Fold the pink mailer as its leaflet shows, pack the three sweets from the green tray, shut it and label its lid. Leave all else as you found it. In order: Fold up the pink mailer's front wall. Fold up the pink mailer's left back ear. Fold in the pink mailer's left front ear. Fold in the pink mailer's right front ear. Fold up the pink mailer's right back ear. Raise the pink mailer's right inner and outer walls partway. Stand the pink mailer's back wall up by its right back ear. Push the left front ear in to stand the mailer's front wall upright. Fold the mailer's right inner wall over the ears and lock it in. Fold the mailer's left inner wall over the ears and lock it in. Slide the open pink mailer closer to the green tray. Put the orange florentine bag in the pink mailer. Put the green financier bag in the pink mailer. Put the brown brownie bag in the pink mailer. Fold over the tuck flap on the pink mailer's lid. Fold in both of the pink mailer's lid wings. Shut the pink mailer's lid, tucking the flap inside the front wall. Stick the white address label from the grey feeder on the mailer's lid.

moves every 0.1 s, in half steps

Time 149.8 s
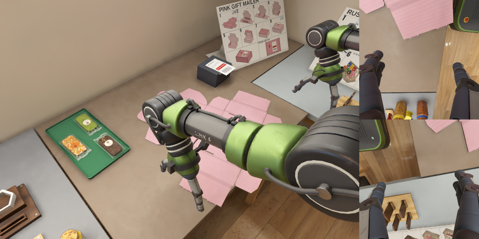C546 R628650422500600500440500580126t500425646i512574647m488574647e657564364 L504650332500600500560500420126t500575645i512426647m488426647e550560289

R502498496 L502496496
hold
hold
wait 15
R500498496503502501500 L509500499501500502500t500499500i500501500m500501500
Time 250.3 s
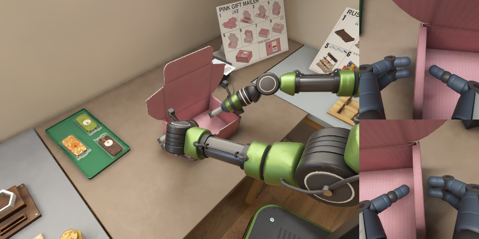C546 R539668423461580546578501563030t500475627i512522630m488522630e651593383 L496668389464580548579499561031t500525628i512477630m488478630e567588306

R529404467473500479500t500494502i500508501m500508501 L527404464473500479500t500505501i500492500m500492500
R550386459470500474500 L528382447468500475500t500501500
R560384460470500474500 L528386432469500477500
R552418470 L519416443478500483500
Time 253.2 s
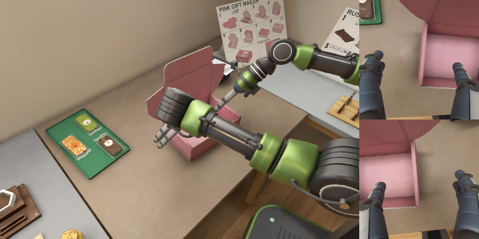C546 R550647416475592529578501563126t500427646i512572647m488571647e659592380 L501646377477592531579498561126t500573646i512428647m488428647e572590302

R596468569523500518500i500490499m500489499 L410468415523498518500t500488500i500511500
R599454574523500518500t500510499i500491499m500490499 L415460400525494520500t500489499i500511499m500510499
R583432571521498515500t500511500i500490500m500489500 L447448389520488516500t500488500i500511500m500510500
R561410566515494509500t500511500i500488500m500488500 L485440386513482509500t500488500i500511500m500511500
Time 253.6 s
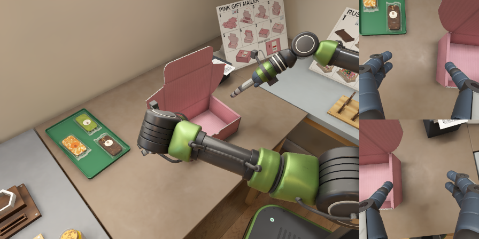C546 R563641426467586538578502563102t500440646i512559647m488558646e670589371 L488641365469586541578498562101t500559645i512442647m488441647e572590297

R527390554507492503500t500511500i500488500m500488500 L527432390504476502500t500487500i500512500m500511500
R503376543500490496500t500511500i500489500m500488500 L558432397498474497500t500488500i500512500m500511500
R484370534495490492500t500511500i500488500m500488500 L575430402493472493500t500488500i500512500m500511500
R478366528493488488500t500511500i500488500m500488500 L584430404492472491500t500488500i500512500m500511500
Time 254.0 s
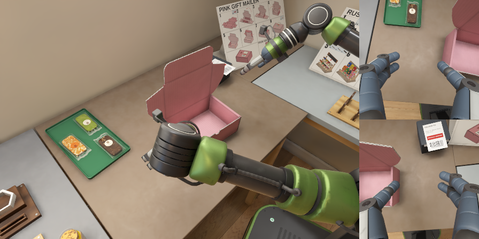C546 R567624435463584540575501567074t500453646i512546647m488544647e665590371 L492630347463584540570497571072t500544645i512456647m488454647e585592291

R474366526491488489500t500511500i500488500m500488500 L587430405491470489500t500489500i500512500m500512500
R474366526491488489500t500512500i500489500m500495500 L585430403491470489500t500495500i500505500m500512500
R473366524491488489500t500505500i500495500m500495500 L585430403491470489500t500496500i500505500m500505500
R474372523491490489500i500499500m500499500 L581434408492472491500t500499500i500501500m500501500
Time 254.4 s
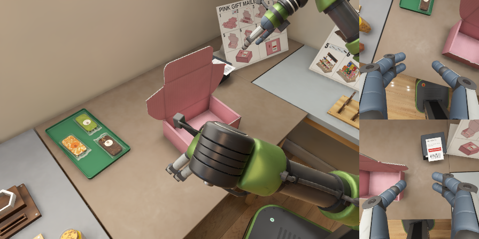C546 R562600440466588532569500572047t500468646i512531647m488533647e649592384 L507618330462588528556497583049t500533646i512467647m488468647e601592289

R483406518493492493500t500506498i500495499m500493499 L563452434493480493500t500494499i500505499m500503499
Rt500503500i500498500m500497500 L536474463t500499500i500502500m500503500
Rt500507499i500495499m500496499 Lt500495499i500504499m500505499
R499494498499500498500t500499500i500500501m500501500 Lt500501500i500500501m500501500
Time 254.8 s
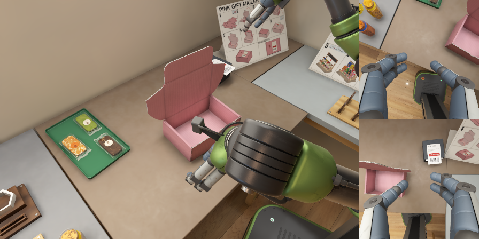C546 R560588442468590529567500574040t500471645i512529646m488528646e639591393 L514612321462590523548498588043t500530645i512470646m488470647e608591289

R501498497i500501500
Ri500501500 Li500499500
hold
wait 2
R505498497
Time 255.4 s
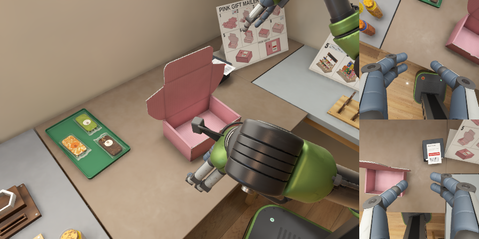C546 R560588442469591528567500574042t500470645i512529646m488529646e639591394 L514612321463590522548498588043t500530645i512470646m488471646e608591289

hold
hold
hold
hold
R503498501 B502502497
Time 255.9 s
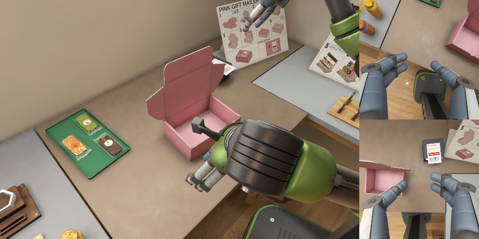C546 R560588441469591528567500574042t500470645i512529646m488529646e639591393 L514612321463590522548498588043t500530645i512470646m488471646e608591289

B509508487
B520517470
B531527453
B540534439
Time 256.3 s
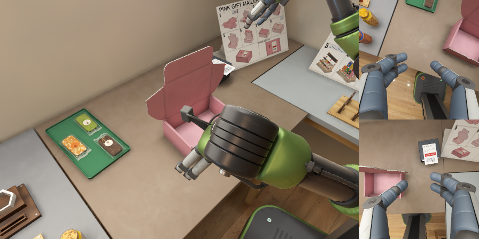C546 R562588446471591531572500569042t500470645i512529646m488529646e635591392 L507611329464590525554499584043t500530645i512470646m488471646e596591290

B546538432
B548539430
B546537434
B539532442
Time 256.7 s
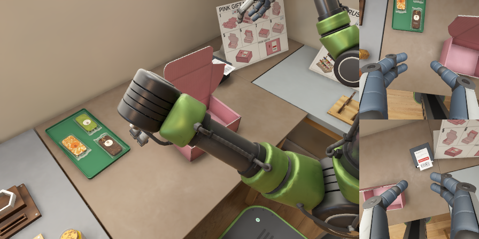C546 R559588456478591536584499554042t500470645i512529646m488529646e623591389 L483613352470590532570498572043t500530645i512470646m488471646e565591296

B529524455
B517515472
hold
hold
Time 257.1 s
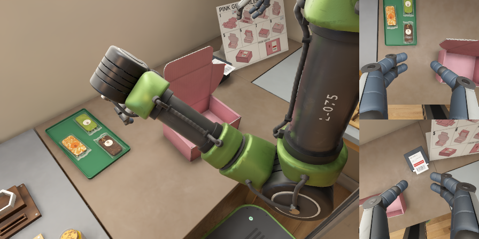C546 R561588461481591537589499546042t500470645i512529646m488529646e618591388 L475612365473590534576498565043t500531645i512470646m488471646e553591301

hold
hold
hold
R492502503
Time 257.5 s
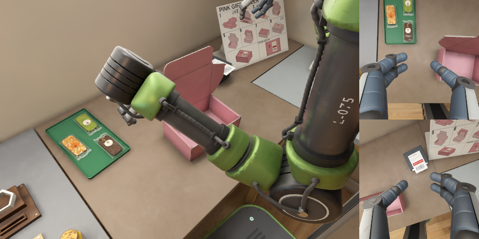C546 R562588460481591538589500546042t500470645i512529646m488529646e618591388 L477612364472590534576498565043t500531645i512470646m488471646e553591301

hold
hold
hold
hold
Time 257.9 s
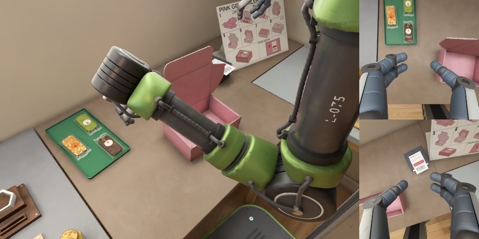C546 R561588461481591537589500546042t500470645i512529646m488529646e618591388 L476612364473590534576498565043t500531645i512470646m488471646e552591301

hold
hold
hold
R501502497 L499502498
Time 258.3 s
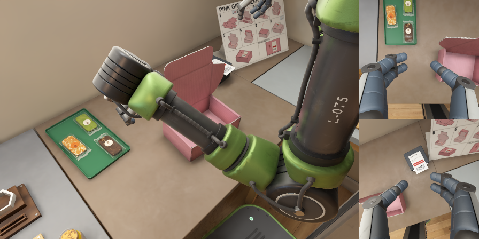C546 R561588461481591537589500546042t500470645i512529646m488529646e618591388 L476612364473590534576498565043t500531645i512470646m488471646e552591301

R502510496e500512500 L501510497e500512500
R502526496e500528500 L502526496e500528500
R503544498e500544500 L503544498e500544500
R502560499e502554496 L502560499e503552498
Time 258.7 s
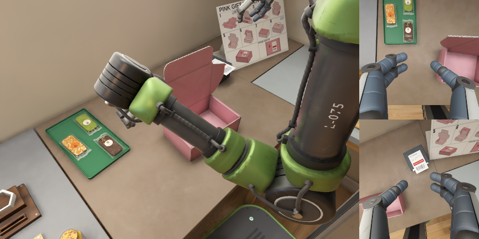C546 R561591461481591537589500546042t500470645i512529646m488529646e618595388 L476615364473590534576498565043t500531645i512470646m488471646e553594301

R500564500e502556496 L502564499e503554498
R500560500e501556497 L502562499e502556499
R501556497e502556499 L502558499e502556499
R502556496e502556499 L501556497e500556500
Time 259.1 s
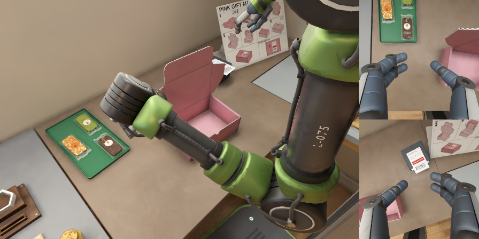C546 R561602461481591537589500546042t500470645i512529646m488529646e619604387 L476626364473590534576498565043t500531645i512470646m488471646e553603301

R502556496e500556500 L501556497e500556500
R502554499e500556500 L501554497e498556501
R502552499e499556503 L502554499e498556501
R502546499e497554507 L502546499e497556502
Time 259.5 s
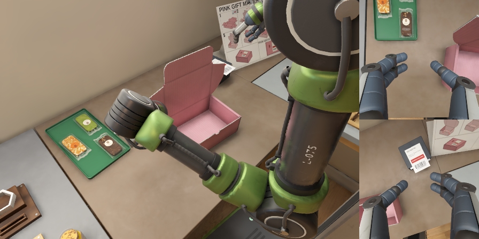C546 R561611461481591537589500546042t500470645i512529646m488529646e619613387 L476635364473590534576498565043t500531645i512470646m488471646e553612301

R502532499e495546510 L502532499e494548502
hold
hold
hold
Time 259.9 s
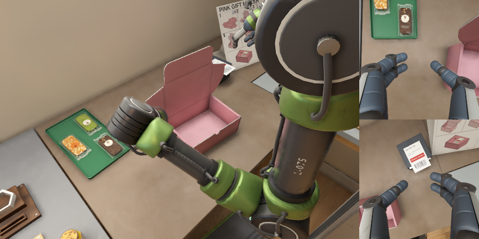C546 R561615461481591537589500546042t500470645i512529646m488529646e618619388 L476639364473590534576498565043t500531645i512470646m488471646e552618301

R501500497
hold
hold
L460510511495496496500t500496500i500504500m500505500
L418518524489492490500
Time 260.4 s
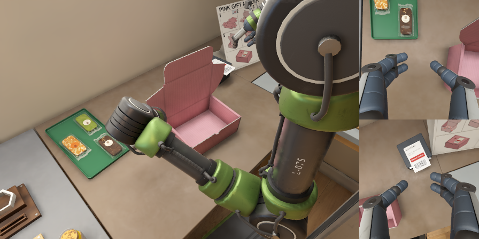C546 R561615461481591537589500546042t500470645i512529646m488529646e618618388 L474640365473591533575498566040t500529645i512471646m488472646e552618301

L380526536486488485500t500496500i500504500
L368528539484486482500t500500501i500500501m500501500
L366528540484486482500t500494499i500505499m500505499
L366528540483486485500t500498500i500503500m500501500
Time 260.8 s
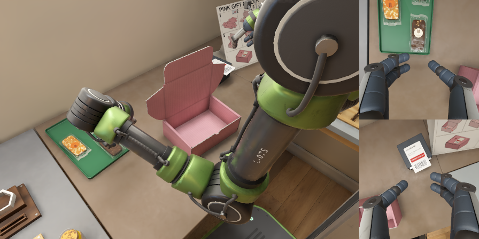C546 R561615461481591537589500546042t500470645i512529646m488529646e618619388 L453645371481595523570497572032t500525645i512475646m488477646e529619311

L369528540483486485500t500494498i500505499m500504499
L369528540483486485500t500501501i500500501m500499501
L369526540483486485500
L368528539483486485500
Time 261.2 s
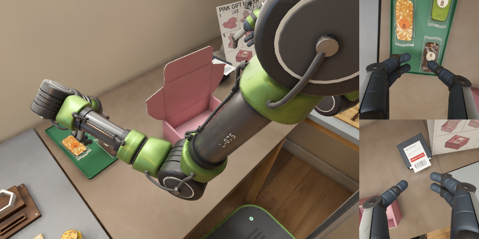C546 R561615461481591537589500546042t500470645i512529646m488529646e618619388 L431650377489599512564498577031t500524646i512476647m488476647e507614321

L368528539483486485500t500501500
L374528537484486486500
L412518525
L454508513493494497500
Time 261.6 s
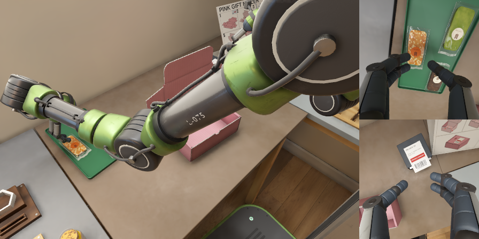C546 R561615461481591537589500546042t500470645i512529646m488529646e618619388 L413654382496600504559499581032t500525645i512476647m488476647e485601331

hold
L500498500
hold
hold
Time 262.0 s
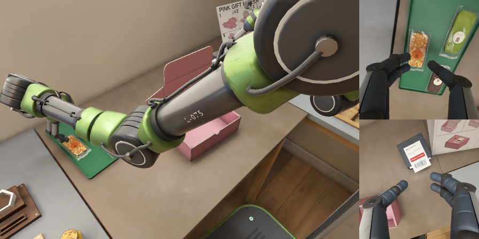C546 R561615460481591537589500546042t500470645i512529646m488529646e618619388 L412654383495600503558500582032t500525645i512476647m488476647e483599331

L497532499500502500500t500498499i500503499m500502499
L492560498t500491498i500508498m500508498
L491574496t500498499i500503499m500502499
L493566497t500491497i500507498m500508498
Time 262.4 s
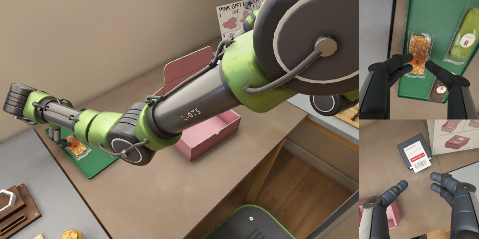C546 R561615461481591537589500546042t500470645i512529646m488529646e618619388 L410662383496600503559500581022t500520644i512481646m488481646e481598332

L499552498t500503501i500499501m500498501
L502540499501502502500t500496500i500503500m500503500
L502524499t500504502i500497501m500497501
Lt500503502m500497501
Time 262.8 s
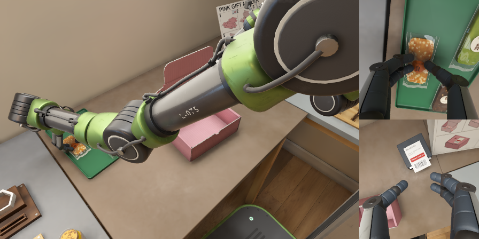C546 R561615461481591537589500546042t500470645i512529646m488529646e618619388 L410669382495600503559500581018t500518644i512482646m488483645e480596332

L503506498500500500500t500505502i500496501
Lm500495502
Lt500504501i500496501
Lt500504501m500494502
Lt500504501i500495502m500494502
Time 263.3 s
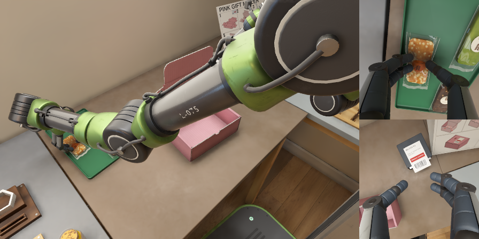C546 R561615461481591537589500546042t500470645i512529646m488529646e618619388 L410669383495600503559500581022t500521645i512481646m488482646e480596333

hold
Lt500504501m500494502
Lm500494502
L503506498m500494502
Li500496501m500494502
Lm500494502
hold
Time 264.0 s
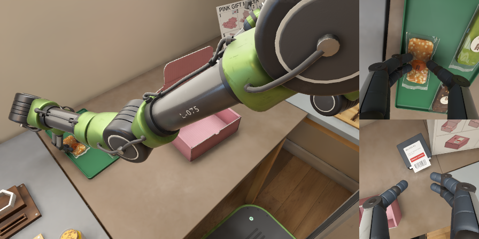C546 R561615461481591537589500546042t500470645i512529646m488529646e618619388 L410669383495600503559500581026t500522646i512480647m488480646e480596333

Lt500497501i500502501m500501502
Lt500495500i500504500m500504501
L503508498t500494500i500505500m500504500
Lt500493500i500506500m500505500
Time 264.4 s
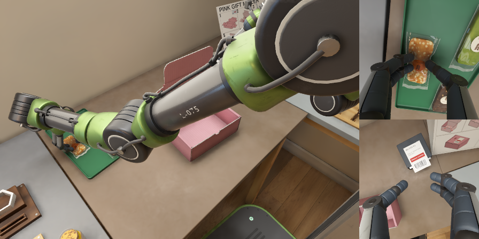C546 R561615461481591537589500546042t500470645i512529646m488529646e618619388 L410669382495600503559500581020t500520646i512482647m488483647e480596333

Lm500505500
Lt500494500i500506500
Lt500498499i500506499m500505500
Li500506500m500505500
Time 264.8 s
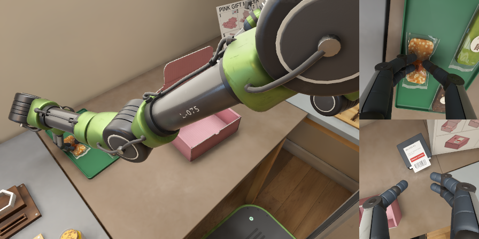C546 R561615461481591537589500546042t500470645i512529646m488529646e618619388 L410669383495600503559500581011t500515646i512488647m488486647e480596333

Li500506500m500505500
Li500506500m500501500
Li500507499m500499500
Lt500499500i500508499m500499500
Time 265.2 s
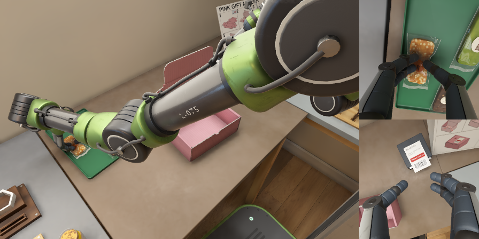C546 R561615460481591537589500546042t500470645i512529646m488529646e618619388 L410669382495600503559500581009t500516646i512491648m488488647e480596333

Li500504498m500501500
Lt500496498i500505497m500503499
L503506498t500495498m500504499
L505494497
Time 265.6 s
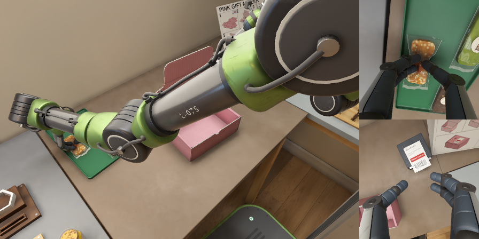C546 R561615461481591537589500546042t500470645i512529646m488529646e618619388 L410669382495600503559500581003t500513644i512495646m488490645e480596333

L506474498
L506434498
L503398501
L502408499t500499500i500502500
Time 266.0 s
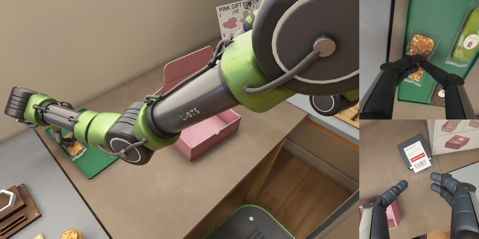C546 R561615461481591537589500546042t500470645i512529646m488529646e618619388 L410662383495600503559500581000t500511644i512497645m488491645e481597332

L503442498
hold
hold
Lt500499500
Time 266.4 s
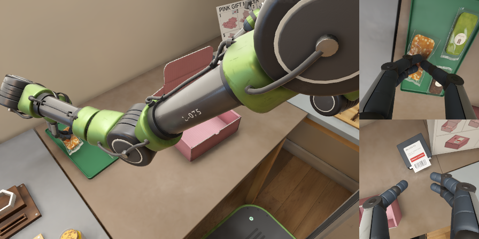C546 R561615461481591537589500546042t500470645i512529646m488529646e618619388 L410655382495600503559500581000t500511644i512497646m488492645e482598332

hold
Lm500501500
Li500502499
hold
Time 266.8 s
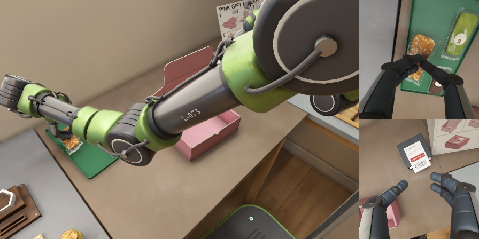C546 R561615461481591537589500546042t500470645i512529646m488529646e618619388 L410655382496600503559500581000t500511644i512497646m488492645e482598332

Lt500499499
hold
hold
Lt500499500
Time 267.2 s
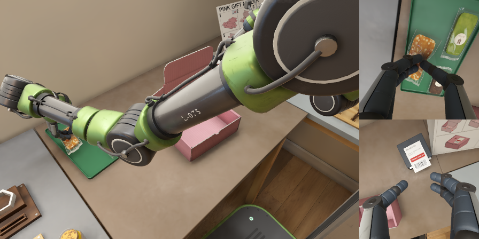C546 R561615461481591537589500546042t500470645i512529646m488529646e618619388 L410655382496600503559500581000t500510644i512498646m488492645e482598332

hold
hold
hold
hold
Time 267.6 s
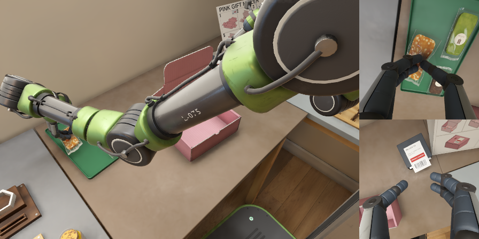C546 R561615461481591537589500546042t500470645i512529646m488529646e618619388 L410655382496600503559500581000t500510644i512498646m488492645e482598332

hold
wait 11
L545482504509504506500
L591464509517510515500
L632450511523514521500
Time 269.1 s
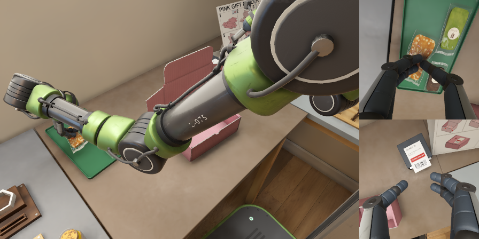C546 R561615461481591537589499546042t500470645i512529646m488529646e618619388 L415653383493600507561499580000t500510644i512498646m488492645e487602330

L646444509525514524500
L649444507527514523500
L648448501527514523500
L645456482523516521500
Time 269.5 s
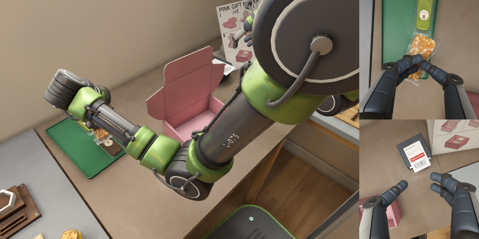C546 R561615461481591537589500546042t500470645i512529646m488529646e618619388 L437644385480596521567497574000t500510644i512498646m488492645e510615322

L640464459519516519500
L630474432514514515500
L623484415511512510500
L619494408504512507500
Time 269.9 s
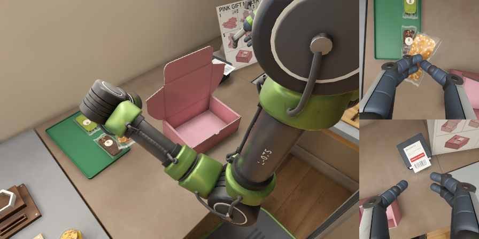C546 R561615461481591537589500546042t500470645i512529646m488529646e618619388 L461639375473591533573498568000t500510644i512498646m488492645e533619310

L623500417500512504500
L628504452496510500500
L634506491492508495500
L633508534487506491500
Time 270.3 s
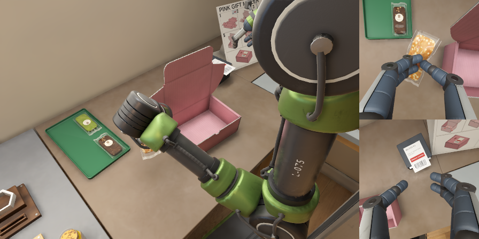C546 R561615461481591537589500546042t500470645i512529646m488529646e618619388 L482640368474591532577499564000t500510644i512498646m488492645e552618300

L630508562485504488500
L626510579483504487500
L623510585484504486500
L622510588484504486500
